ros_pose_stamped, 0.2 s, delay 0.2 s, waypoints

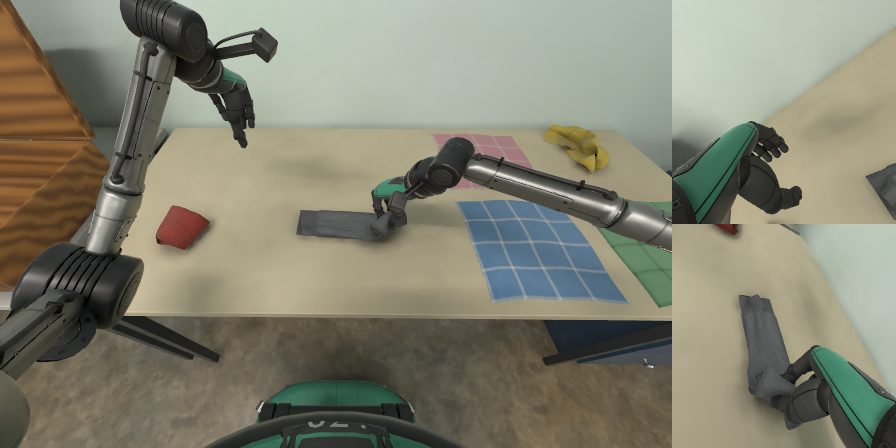R 493 -118 829, -11 -10 -99, 75 65 -15, 5, tips 17 33 125, 21 53 126, 8 54 125, -13 49 122, -28 49 109. L 584 182 1005, 0 1 -100, -100 -6 0, 51, tips 15 -14 124, 21 -79 125, 4 -80 125, -12 -80 121, -27 -82 109. Base. Head 0 45. Camera 136 0 1285, 61 0 -79, 0 -100 0
right_pose: {position: {x: 0.4930, y: -0.1183, z: 0.8290}, orientation: {x: -0.413, y: -0.908, z: 0.068, w: 0.028}}
right_gripper: {position: 0.0050}
right_thumb: {thumb_x: 0.0165, thumb_y: 0.0333, thumb_z: 0.1249}
right_index: {index_x: 0.0209, index_y: 0.0530, index_z: 0.1262}
right_middle: {middle_x: 0.0083, middle_y: 0.0535, middle_z: 0.1251}
right_ring: {ring_x: -0.0130, ring_y: 0.0490, ring_z: 0.1223}
right_little: {little_x: -0.0277, little_y: 0.0488, little_z: 0.1093}
left_pose: {position: {x: 0.5845, y: 0.1817, z: 1.0054}, orientation: {x: -0.729, y: 0.685, z: 0.003, w: 0.001}}
left_gripper: {position: 0.0506}
left_thumb: {thumb_x: 0.0154, thumb_y: -0.0139, thumb_z: 0.1243}
left_index: {index_x: 0.0210, index_y: -0.0793, index_z: 0.1251}
left_middle: {middle_x: 0.0039, middle_y: -0.0799, middle_z: 0.1253}
left_ring: {ring_x: -0.0125, ring_y: -0.0798, ring_z: 0.1214}
left_little: {little_x: -0.0273, little_y: -0.0818, little_z: 0.1094}
base: {forward: 0.0000, left: 0.0000, turn_left: 0.000}
head: {pan: 0.001, tilt: 0.786}

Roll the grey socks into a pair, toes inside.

right_pose: {position: {x: 0.4970, y: -0.1183, z: 0.8430}, orientation: {x: -0.356, y: -0.919, z: 0.160, w: 0.062}}
right_gripper: {position: 0.0000}
right_thumb: {thumb_x: 0.0216, thumb_y: 0.0798, thumb_z: 0.0978}
right_index: {index_x: 0.0187, index_y: 0.0255, index_z: 0.1115}
right_middle: {middle_x: 0.0053, middle_y: 0.0405, middle_z: 0.1182}
right_ring: {ring_x: -0.0129, ring_y: 0.0474, ring_z: 0.1213}
right_little: {little_x: -0.0276, little_y: 0.0486, little_z: 0.1093}
left_pose: {position: {x: 0.5843, y: 0.1820, z: 1.0049}, orientation: {x: -0.730, y: 0.683, z: 0.003, w: 0.001}}
left_gripper: {position: 0.0513}
left_thumb: {thumb_x: 0.0152, thumb_y: -0.0135, thumb_z: 0.1244}
left_index: {index_x: 0.0211, index_y: -0.0798, index_z: 0.1254}
left_middle: {middle_x: 0.0040, middle_y: -0.0806, middle_z: 0.1249}
left_little: {little_x: -0.0272, little_y: -0.0820, little_z: 0.1093}
base: {forward: 0.0000, left: -0.0005, turn_left: 0.000}
